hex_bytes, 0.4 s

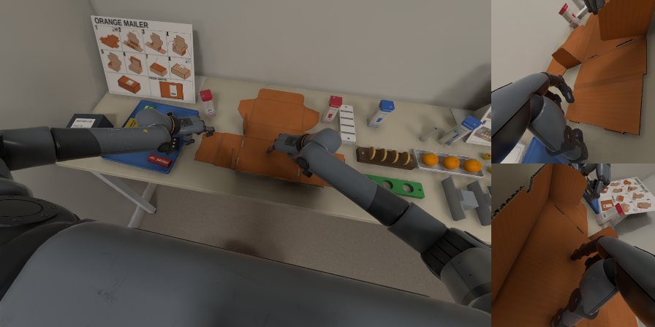R 140 654 418, 9 97 25, -88 -4 48, 67, tips 17 -11 121, 28 100 125, 6 44 75, -13 40 67. L -178 645 489, 4 97 22, -86 15 -49, 28, tips 17 -16 108, 27 -76 109, 6 -44 75, -13 -40 67. Base. Camera 672, 0 87 50, 100 0 0

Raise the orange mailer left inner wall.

80080080080080080076780080080080080080080080080080080080084680D908800800800B41800800800800800800800800800800800800800800800
